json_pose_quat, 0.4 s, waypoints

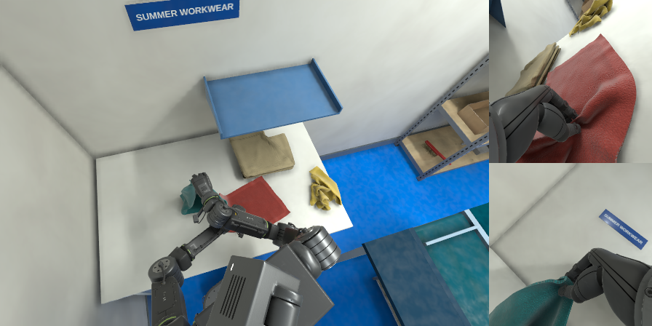R 535 -74 280, 67 -6 -74, 74 -7 67, 1, tips 14 25 105, 18 39 104, 6 39 105, -11 38 102, -23 47 92. L 366 -185 14, 0 0 -100, -35 94 0, 2, tips 11 -26 104, 18 -40 105, 3 -40 105, -10 -37 101, -23 -72 92. Base. Camera 119 49 1214, 35 -32 -88, -59 -80 6
{"right": {"position": [0.535, -0.074, 0.280], "rotation": [0.265, 0.691, 0.627, 0.241], "gripper": 0.001, "thumb": [0.014, 0.025, 0.105], "index": [0.018, 0.039, 0.104], "middle": [0.006, 0.039, 0.105], "ring": [-0.011, 0.038, 0.102], "little": [-0.023, 0.047, 0.092]}, "left": {"position": [0.366, -0.185, 0.014], "rotation": [0.001, -0.175, 0.985, 0.001], "gripper": 0.002, "thumb": [0.011, -0.026, 0.104], "index": [0.018, -0.040, 0.105], "middle": [0.003, -0.040, 0.105], "ring": [-0.010, -0.037, 0.101], "little": [-0.023, -0.072, 0.092]}, "base": [0.000, 0.000, 0.000]}

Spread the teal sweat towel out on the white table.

{"right": {"gripper": 0.000, "thumb": [0.015, 0.052, 0.095], "index": [0.015, 0.026, 0.098], "middle": [0.004, 0.031, 0.102], "little": [-0.023, 0.046, 0.091]}, "left": {"position": [0.365, -0.184, 0.012], "rotation": [0.000, -0.176, 0.984, 0.001], "gripper": 0.000, "thumb": [0.016, -0.060, 0.088], "index": [0.015, -0.023, 0.096], "middle": [0.004, -0.032, 0.101], "ring": [-0.010, -0.037, 0.100]}}
